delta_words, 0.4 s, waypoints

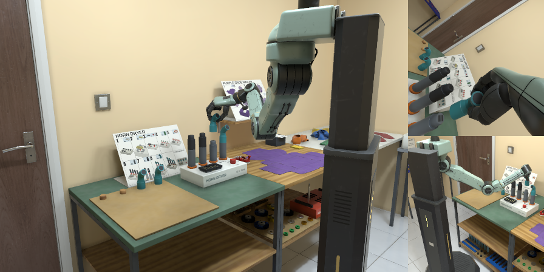R 54 259 1705, -36 84 40, -92 -39 -1, 24, tips 20 34 148, 31 78 150, 8 77 149, -13 52 67. Base. Camera 584, 0 21 98, 100 2 0

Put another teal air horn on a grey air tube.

R down 40 tipaway 0 close 15t502523493i498487496m499488495r500500500 B500500500
